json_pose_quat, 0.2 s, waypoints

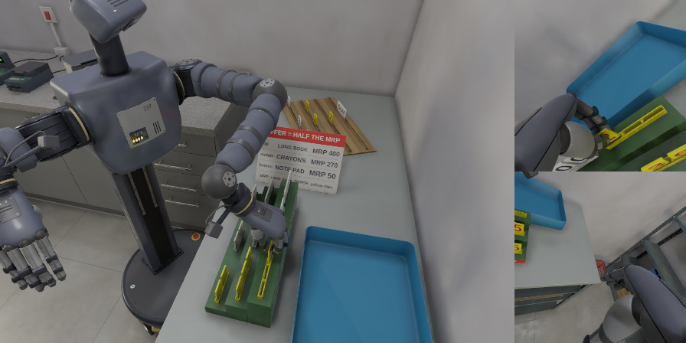R 369 -360 1155, 0 0 -100, 98 -17 0, 96, tips 15 -12 123, 21 106 124, 4 106 125, -13 107 122, -28 104 102. L 606 -3 1013, 1 6 -100, -88 -47 -4, 0, tips 14 -40 125, 24 -54 125, 7 -54 126, -10 -43 56, -22 -42 51. Base. Camera 884 -344 1641, -51 55 -66, 74 67 -1
{"right": {"position": [0.369, -0.360, 1.155], "rotation": [0.001, 0.766, 0.642, 0.000], "gripper": 0.096, "thumb": [0.015, -0.012, 0.123], "index": [0.021, 0.106, 0.124], "middle": [0.004, 0.106, 0.125], "ring": [-0.013, 0.107, 0.122], "little": [-0.028, 0.104, 0.102]}, "left": {"position": [0.606, -0.003, 1.013], "rotation": [0.029, -0.856, 0.516, 0.013], "gripper": 0.000, "thumb": [0.014, -0.040, 0.125], "index": [0.024, -0.054, 0.125], "middle": [0.007, -0.054, 0.126], "ring": [-0.010, -0.043, 0.056], "little": [-0.022, -0.042, 0.051]}, "base": [0.000, 0.000, 0.000]}

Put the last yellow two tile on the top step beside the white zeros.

{"left": {"position": [0.607, -0.003, 1.009], "rotation": [0.030, -0.856, 0.516, 0.012], "thumb": [0.016, -0.055, 0.119], "index": [0.022, -0.047, 0.122], "middle": [0.005, -0.046, 0.121], "little": [-0.021, -0.041, 0.051]}}
